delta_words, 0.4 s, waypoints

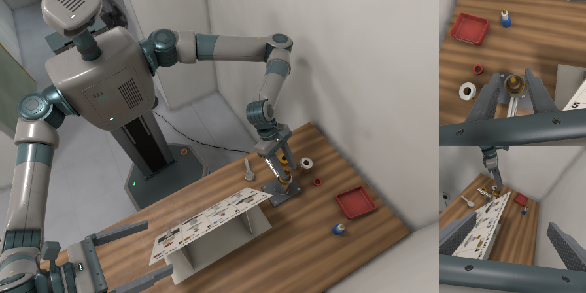R -201 633 116, 78 47 42, 58 -28 -76, 128. L 176 885 416, 40 83 -39, -69 0 -72, 44. Base. Camera 1078, -7 86 51, 100 8 0

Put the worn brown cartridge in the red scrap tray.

R right 0 tipaway 0 L left 1 down 23 tipaway 0 B500500500
